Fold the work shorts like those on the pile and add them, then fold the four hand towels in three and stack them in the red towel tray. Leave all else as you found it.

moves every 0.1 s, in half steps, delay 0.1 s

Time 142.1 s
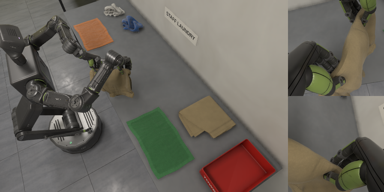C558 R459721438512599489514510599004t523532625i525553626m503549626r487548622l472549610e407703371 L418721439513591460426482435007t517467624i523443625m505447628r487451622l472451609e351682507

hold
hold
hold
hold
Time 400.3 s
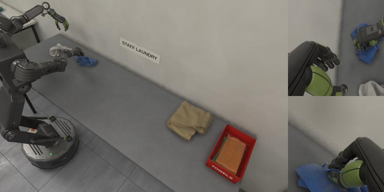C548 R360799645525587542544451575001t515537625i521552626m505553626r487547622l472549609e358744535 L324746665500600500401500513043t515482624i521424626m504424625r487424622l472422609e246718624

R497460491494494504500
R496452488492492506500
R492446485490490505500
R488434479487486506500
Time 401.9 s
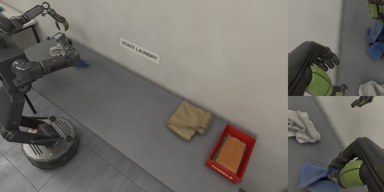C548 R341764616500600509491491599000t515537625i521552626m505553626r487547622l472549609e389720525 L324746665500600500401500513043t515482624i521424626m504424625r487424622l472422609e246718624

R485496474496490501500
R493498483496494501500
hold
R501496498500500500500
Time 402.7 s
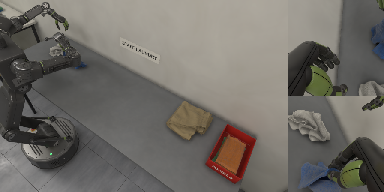C548 R339764612499600505484495599000t515537625i521552626m505553626r487547622l472549609e390719524 L324746665500600500401500513043t515482624i521424626m504424625r487424622l472422609e246718624

hold
hold
hold
hold
R503492499500498500500
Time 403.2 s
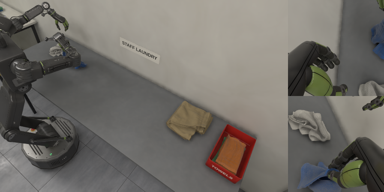C548 R339764611499600505484495599000t515537625i521552626m505553626r487547622l472549609e390719524 L324746665500600500401500513043t515482624i521424626m504424625r487424622l472422609e246718624

R504482501500496500500
R508470503498490499500
R513458504496486499500
R522446511496482499500
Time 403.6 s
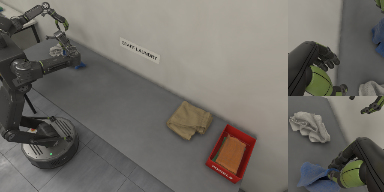C548 R341758613499600503477497597000t515537625i521552626m505553626r487547622l472549609e390716524 L324746665500600500401500513043t515482624i521424626m504424625r487424622l472422609e246718624

R529438514494478498500
R537436516496480499500t504535483
R539440517501484498500
R537452516501488498500
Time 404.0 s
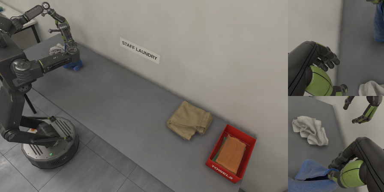C548 R348745617500600501464499593000t516538625i521552626m505552626r487547622l472549609e389709526 L324746665500600500401500513043t515482624i521424626m504424625r487424622l472422609e246718624

R530464512500492500500
R521476507500494500500
R514484502
R506492500
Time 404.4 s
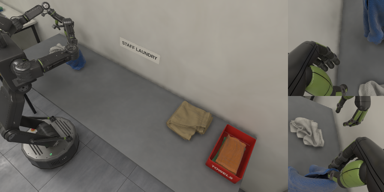C548 R353740619500600500459500591000t516538625i521552626m505552626r487547622l472549609e388707527 L324746665500600500401500513043t515482624i521424626m504424625r487424622l472422609e246718624

hold
R499498496
hold
hold
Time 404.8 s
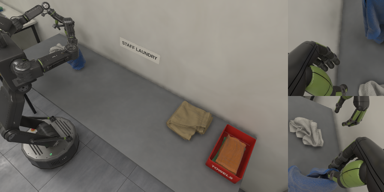C548 R353740620500600500459500591000t516538625i521552626m505552626r487547622l472549609e388707528 L324746665500600500401500513043t515482624i521424626m504424625r487424622l472422609e246718624

hold
hold
hold
hold
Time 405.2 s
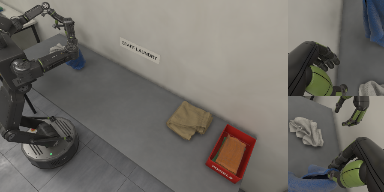C548 R353740620500600500459500591000t516538625i521552626m505552626r487547622l472549609e388707528 L324746665500600500401500513043t515482624i521424626m504424625r487424622l472422609e246718624

hold
hold
hold
hold
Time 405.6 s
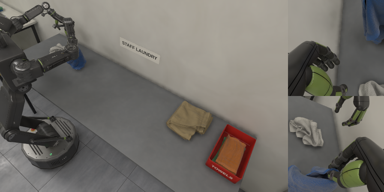C548 R353740620500600500459500591000t516538625i521552626m505552626r487547622l472549609e388707527 L324746665500600500401500513043t515482624i521424626m504424625r487424622l472422609e246718624

hold
hold
hold
hold
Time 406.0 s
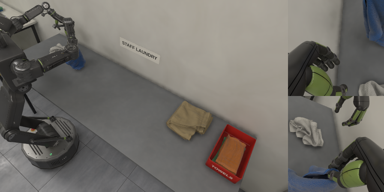C548 R353740620500600500459500591000t516538625i521552626m505552626r487547622l472549609e388707527 L324746665500600500401500513043t515482624i521424626m504424625r487424622l472422609e246718624

hold
hold
hold
hold
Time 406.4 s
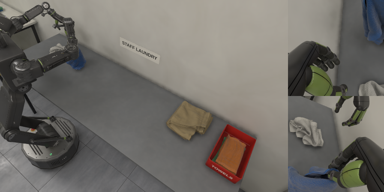C548 R353740620500600500459500591000t516538625i521552626m505552626r487547622l472549609e388707527 L324746665500600500401500513043t515482624i521424626m504424625r487424622l472422609e246718624

hold
hold
hold
hold
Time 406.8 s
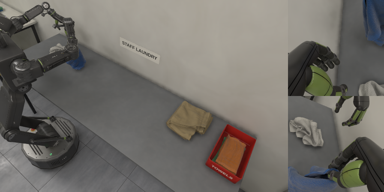C548 R353740620500600500459500591000t516538625i521552626m505552626r487547622l472549609e388707527 L324746665500600500401500513043t515482624i521424626m504424625r487424622l472422609e246718624

hold
hold
hold
hold
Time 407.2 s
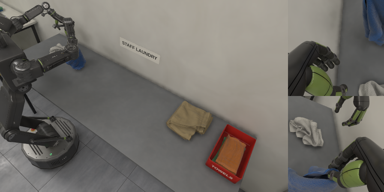C548 R353740620500600500459500591000t516538625i521552626m505552626r487547622l472549609e388707528 L324746665500600500401500513043t515482624i521424626m504424625r487424622l472422609e246718624

hold
hold
hold
hold
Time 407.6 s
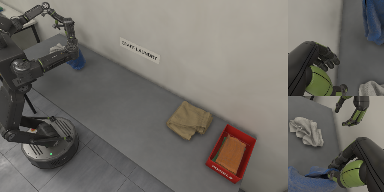C548 R353740620500600500459500591000t516538625i521552626m505552626r487547622l472549609e388707528 L324746665500600500401500513043t515482624i521424626m504424625r487424622l472422609e246718624

hold
hold
hold
hold
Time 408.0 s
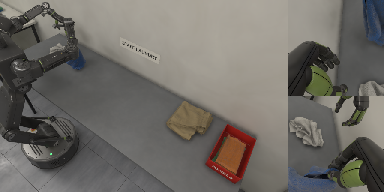C548 R353740620500600500459500591000t516538625i521552626m505552626r487547622l472549609e388707528 L324746665500600500401500513043t515482624i521424626m504424625r487424622l472422609e246718624

hold
hold
hold
hold
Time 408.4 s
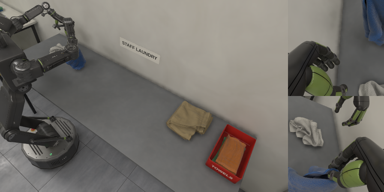C548 R353740620500600500459500591000t516538625i521552626m505552626r487547622l472549609e388707527 L324746665500600500401500513043t515482624i521424626m504424625r487424622l472422609e246718624

hold
hold
hold
hold
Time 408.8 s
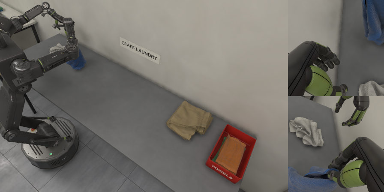C548 R353740620500600500459500591000t516538625i521552626m505552626r487547622l472549609e388707527 L324746665500600500401500513043t515482624i521424626m504424625r487424622l472422609e246718624

hold
hold
hold
hold
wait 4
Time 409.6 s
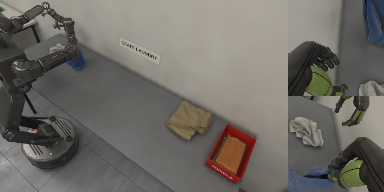C548 R353740620500600500459500591000t516538625i521552626m505552626r487547622l472549609e388707527 L324746665500600500401500513043t515482624i521424626m504424625r487424622l472422609e246718624

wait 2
R501498496 Lt500498500i500502500m500501500r500501500l500503500
R507500492500498500500 L502502494500502500500t500496500r500503500
R513504487500496500500 L508510490500506500500t501489498i500506499m500503499
R516510484500494500500 L511514487500510500500t500496500i500502500m500501500
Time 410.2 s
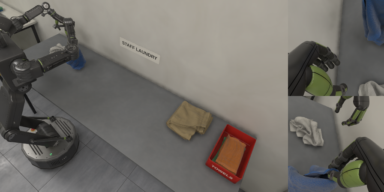C548 R355741619500600500458500591000t516538625i521552626m505552626r487547622l472549609e389708527 L324747664500600500401500515037t515478624i521427625m504425625r487426622l472424609e246718624

R521512482500494500500e513504485 L513518485500510500500t500491498i500505499m500503499
R526516477500494500500e517510480 L516524482500512500500t499505501i500498501m500501501
R530520474500492500500e518518478 L521528480500516500500i500498500
R533528471500490500500 L525532475500518500500
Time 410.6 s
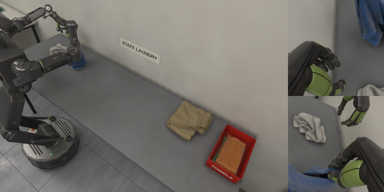C548 R360745615500600500453500588000t516538625i521552626m505552626r487547622l472549609e393710522 L328753661500600500403500525034t515477624i521428626m504427625r487427622l472424609e249721624

R538532468500490500500 L528536471500518500500
R538538466500488500500 L532540466502518501500
R537542466500488500500 L533540464503518499500
R534542467500488500500 L531540464500516500500
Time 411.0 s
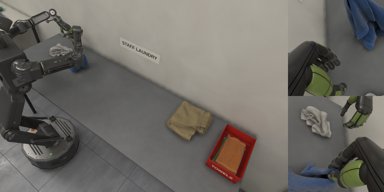C548 R368754608500600500446500584000t516538625i521552626m505552626r487547622l472549609e397717516 L335762655500600500407500538037t515479624i521427625m504427626r487427622l472424609e254725623

R533540471500490500500 L530536466500514500500
R528538473500490500500 L528532467500512500500
R523534476500492500500 L525528468500510500500
R519528481500492500500 L520522473500510500500
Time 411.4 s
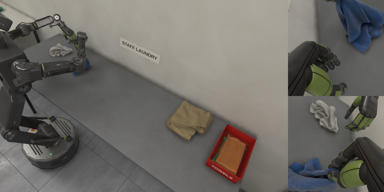C548 R375762603500600500440500580000t516538625i521552626m505552626r487547622l472549609e400722511 L341770648500600500411500546038t515479624i521427625m504427626r487427622l472424609e259729622

R514524484500494500500 L516516478500508500500
R513518487500496500500 L512512483500506500500
R510514489500496500500 L511508485
R504506493 L505504491501502498500
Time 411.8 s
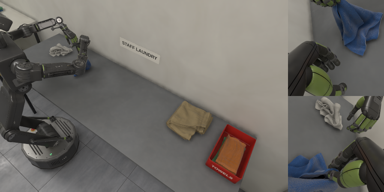C548 R377767600500600500437500577000t516538625i521552626m505552625r487547622l472549609e400725509 L344773645500600500414500550038t515479624i521427625m504427626r487427622l472424609e262731621

hold
L499496497
R499498497
hold
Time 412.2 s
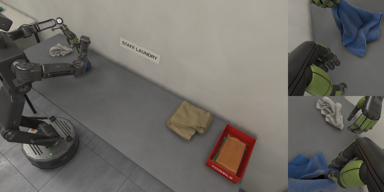C548 R377768600500600500436500577000t516538625i521552626m505552625r487547622l472549609e400725509 L344774645501600500414501551038t515479624i521427625m504427626r487427622l472424609e261731621

hold
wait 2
L504502487500502500500
L511508478
L518514472502504501500
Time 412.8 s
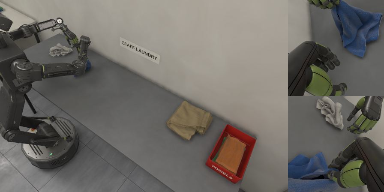C548 R377768600500600500436500577000t516538625i521552626m505552625r487547622l472549609e400725509 L345774643501600500414501552038t515479624i521427625m504427626r487427622l472424609e262731621

L519518466502504501500
L525526458500506500500
L528534452500508500500
L534544448500508500500
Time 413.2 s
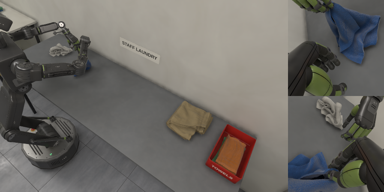C548 R377768600500600500436500577000t516538625i521552626m505552625r487547622l472549609e400725509 L351781635500600500417500556038t515479624i521427625m504427626r487427622l472424609e265736619

L535550446498508499500e530520487
L531554449500508500500
L528558452500508500500
L527556456
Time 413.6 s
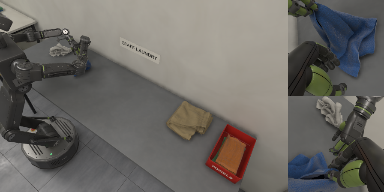C548 R377767600500600500436500577000t516538625i521552626m505552625r487547622l472549609e400725509 L357791625500600500420500560038t515479624i521427625m504427626r487427622l472424609e269739617

L523552463
L514546475
L509538486
L505530491
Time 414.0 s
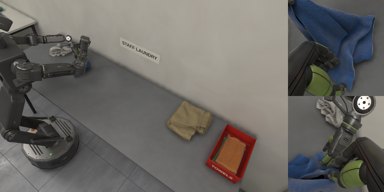C548 R377768600500600500436500577000t516538625i521552626m505552625r487547622l472549609e400725509 L362803619500600499421501561038t515479624i521427625m504427626r487427622l472424609e274745613

L502524494
L501512498
hold
hold
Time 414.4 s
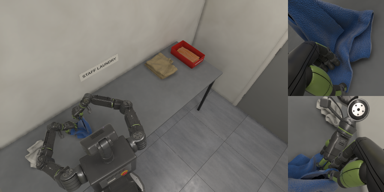C554 R391854449500600500411500455000t516538625i521552626m505552625r487547622l472549609e485812450 L370894438501600500423501436037t515479624i521427625m504427626r487427622l472424609e358834352

hold
hold
hold
L500498498
hold
Li500500501
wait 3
L502500498
L502502498
L502504498i500501499
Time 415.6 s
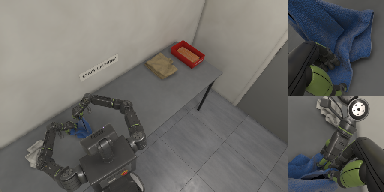C554 R391854449500600500411500455000t516538625i521552626m505552625r487547622l472549609e485812450 L370894438501600500423501436038t515480624i521427626m504427626r487427622l472424609e358834352

hold
L502502498
hold
L502502498
L500504498
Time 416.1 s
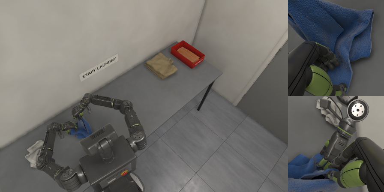C554 R391854449500600500411500455000t516538625i521552626m505552625r487547622l472549609e485812450 L370895438501600500423501436037t515480624i521428625m504427626r487427622l472424609e358834352

hold
Li500499500
Lm500500499
hold
R502498498 Li500499501
L500502496505502494500m500499500
L500504496509502491500
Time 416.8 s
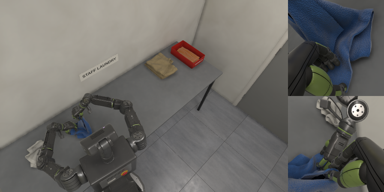C554 R391854449500600500411500455000t516538625i521552626m505552625r487547622l472549609e485812450 L370895438502600501423502436037t515480624i521427625m504427625r487427622l472424609e358835351

L500504496507500493500m500500501
hold
L502504498t501500500
hold
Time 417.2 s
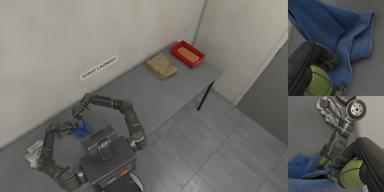C554 R391854448500600500411500455000t516538625i521552626m505552625r487547622l472549609e485812450 L370895438507600505423508437037t514479624i521427626m504427625r487427622l472424609e358836350

hold
Lt501495500i500505500m500505500r500505500l500506500
L504504498i500506500
L506504501500500500500t500495500i500506500m500506500r500505500l500506500
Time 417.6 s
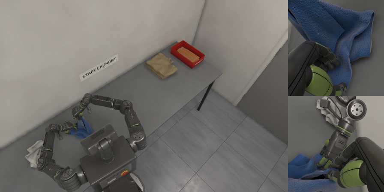C554 R391854449500600500411500455000t516538625i521552626m505552625r487547622l472549609e485812450 L370895438507600505423508437034t515478624i521429626m504429626r487429622l472427609e358836351

L508504501502500498500t500496500i500507500m500506500r500505500l500505500
L506504501t500496500i500507500m500506500r500505500l500505500
L506504501t500496500i500507500m500506500r500505500l500505500
L506504501500500498500t500496500i500508499m500506500r500505500l501505500
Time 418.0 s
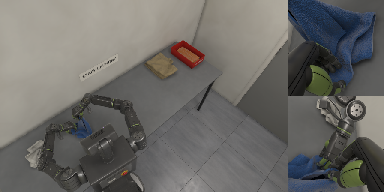C554 R391854449500600500411500455000t516538625i521552626m505552625r487547622l472549609e485812450 L371895439508599506423510437021t515472624i521436626m504437626r487436622l472435609e359836351

L506504501t500495500i500508499m500506500r500505500l501505500
L506504499t500495500i500508499m500506500r500506500l500504500
L506504499502500500500t500495500m500506500r500506500l500504500
L506504501t500495500i500506500m500506500r500506500l500504500
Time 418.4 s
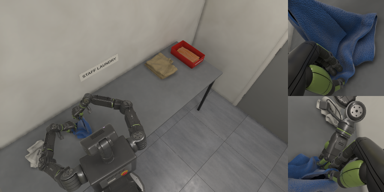C554 R391854449500600500411500455000t516538625i521552626m505552625r487547622l472549609e485812450 L372895440509599507423511437009t515468624i521443626m504444626r487442622l472440609e359836351

L506504501502502498500t500495500i500506500m500506500r500506500l500504500
L506504501t500495500i500506500m500506500r500506500l500504500
L506504501500500498500t500495500i500506499m500506500r500506500l500504500
L506504501t500493499i500505498m500504499r500505500l500504500
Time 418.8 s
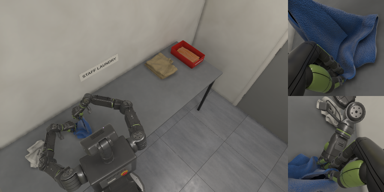C554 R391854449500600500411500455000t516538625i521552626m505552625r487547622l472549609e485812450 L373895441511599509423514437000t515464625i521450626m504451626r487450622l472445609e360837352

Lt500492499l500505500
Lt501485495i499507497m501505497l500505500
L504506496t503473489i498513495m501508496
Lt504464482i497519491m501511494
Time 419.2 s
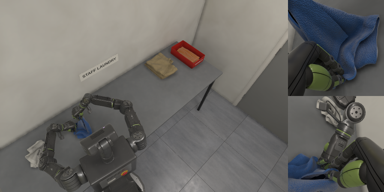C554 R391854449500600500411500455000t516538625i521552626m505552625r487547622l472549609e485812450 L373895441511599509424514437000t515459624i522452625m504452626r487453622l472451609e360837352

L502504496t504469484i497517492
hold
hold
hold
L502498496500500502500
